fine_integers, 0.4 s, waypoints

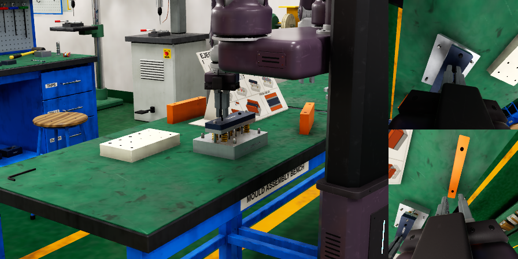R 329 -453 179, 1 0 -100, -63 -78 -1, 26. L 363 -71 122, 0 0 -100, 90 43 0, 9. Base. Camera -757 1122 487, 70 -67 -25, -70 -72 -2
32923,-45287,17893,-29567,10470,-86,2581,36329,-7107,12192,-16783,-26531,-9,880,0,0,0

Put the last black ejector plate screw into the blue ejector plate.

32932,-45288,17886,-29567,10470,-73,2581,36388,-7155,11516,-16790,-26541,-3,0,-2,0,-1
